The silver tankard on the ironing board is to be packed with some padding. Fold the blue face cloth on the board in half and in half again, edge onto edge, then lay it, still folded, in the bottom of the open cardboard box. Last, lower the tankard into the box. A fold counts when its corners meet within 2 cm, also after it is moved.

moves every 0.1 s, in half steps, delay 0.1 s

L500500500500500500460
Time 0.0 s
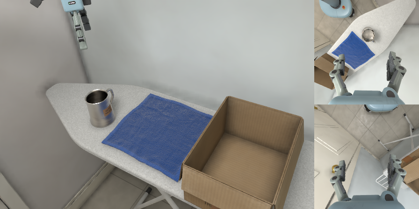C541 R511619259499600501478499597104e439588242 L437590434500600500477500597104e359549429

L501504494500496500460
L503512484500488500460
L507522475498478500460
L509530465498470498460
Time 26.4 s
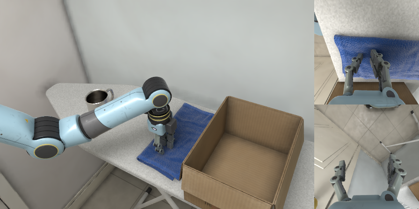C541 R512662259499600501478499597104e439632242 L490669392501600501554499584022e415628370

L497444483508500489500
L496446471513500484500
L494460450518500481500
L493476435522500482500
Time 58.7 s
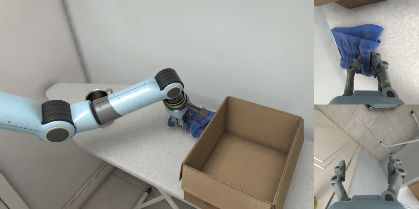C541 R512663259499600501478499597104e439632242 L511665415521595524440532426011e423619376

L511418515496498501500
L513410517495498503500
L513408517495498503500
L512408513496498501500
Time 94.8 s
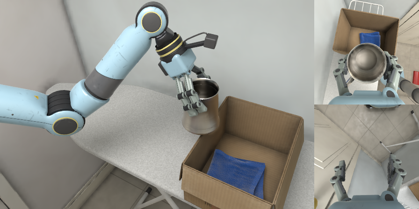C541 R512662259499600500478499597104e439632242 L522609375548585479461499408083e433609371

L578514449500468498500
L564528458500476498500
L547544469500488500500
L528560481500496500500
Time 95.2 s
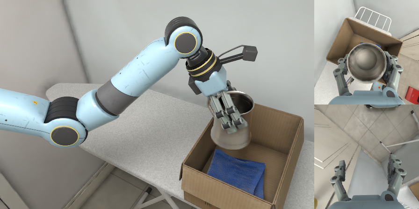C541 R512663259499600501478499597104e439632242 L539612364552585490483500402083e440603357

L516570491
L505578497
L500578498
L498580502
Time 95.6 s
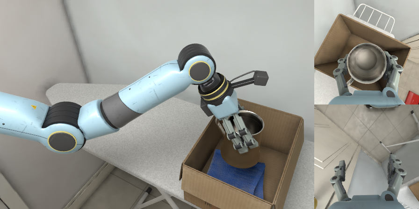C541 R512663259499600501478499597104e439632242 L544626361553585491485499401083e439605355

L498574502
L498564502
L496548501
L496526501
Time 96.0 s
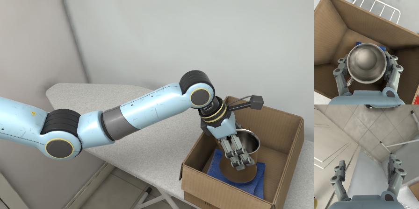C541 R512663259499600501478499597104e439632242 L544642361553584491485499401083e436609354

hold
hold
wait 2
L498500500
L498506500
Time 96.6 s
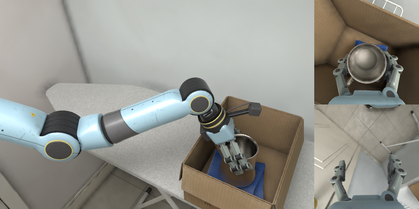C541 R512663259499600501478499597104e439632242 L544645361553585491484500401083e436610355

L498510500
L500508500
L500508500
L498508500
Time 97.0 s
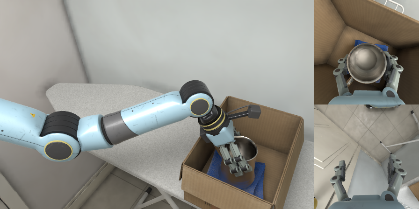C541 R512663259499600501478499597104e439632242 L544647361553585491484500401083e435611355

L498508502
L498510502
L498512500
L498514500
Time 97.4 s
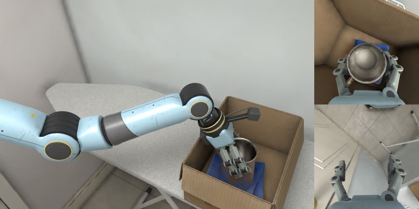C541 R512662259499600501478499597104e439632242 L544649361553584491484499401083e435611355

L500496500
hold
hold
hold
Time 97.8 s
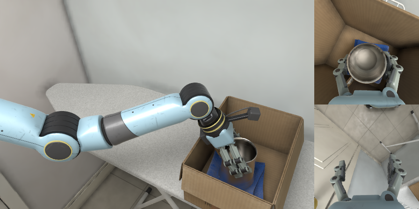C541 R512663259499600501478499597104e439632242 L544649361553585491484500401083e435611355

hold
hold
L500502500500500500513
hold
hold
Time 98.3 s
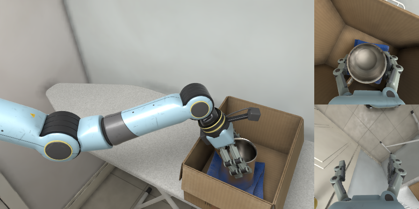C541 R512663259499600501478499597104e439632242 L544649361553585491484499401086e435611355

hold
L498490500
L498472500
L500456500
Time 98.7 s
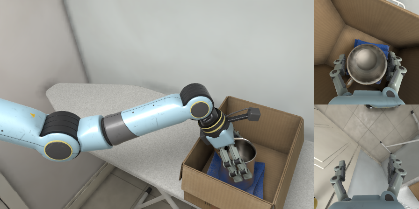C541 R512663259499600501478499597104e439632242 L544649361553585491484500401103e435611355

L500448500
L500442500
L500432500
L500422500
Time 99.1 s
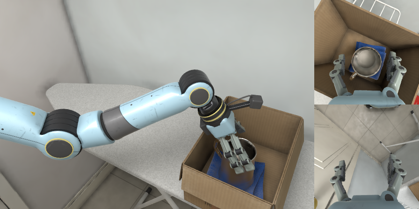C541 R512663259499600501478499597104e439632242 L544638361553584491484500401104e437609355

L500414498
L498422498
L500436500
L500460500
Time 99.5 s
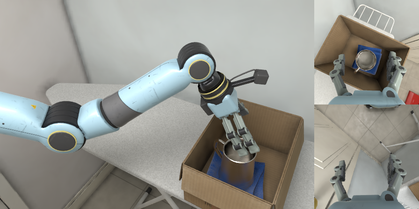C541 R512662259499600501478499597104e439632242 L543621361553584491484500401103e440603355

hold
L500496500
hold
hold
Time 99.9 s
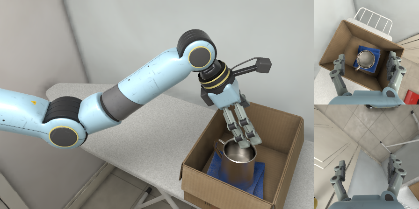C541 R512663259499600501478499597104e439632242 L544616361553585491484500401104e441601355

hold
hold
hold
hold
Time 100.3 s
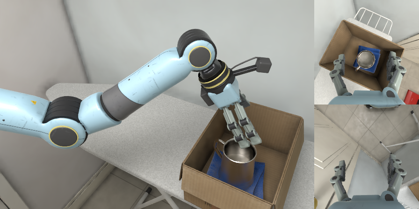C541 R512662259499600501478499597104e439632242 L544616361553585491484500401103e441601355

hold
hold
hold
hold
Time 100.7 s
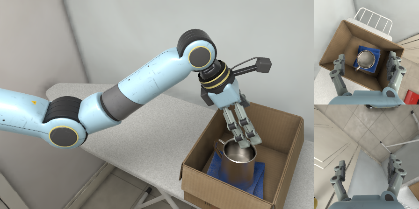C541 R512662259499600501478499597104e439632242 L544616361553585491484500401103e441601355

done
